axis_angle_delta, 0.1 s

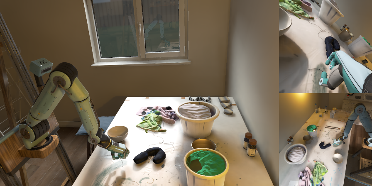R 675 29 30, 4 1 -100, 93 38 4, 14, tips 17 26 106, 18 67 108, 6 44 74, -10 40 66, -22 39 60. Camera 1064 -928 868, -22 90 -38, 97 20 -9

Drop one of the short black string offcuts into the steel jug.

position: 0.0 0.0 -0.4; rotation: 0.17 -0.81 -0.57 0.1; gripper: 1.3; thumb: 0.0 0.1 0.0; index: 0.0 -0.1 0.0; middle: 0.0 0.0 0.0; ring: 0.0 0.0 0.0; little: 0.0 0.0 -0.1
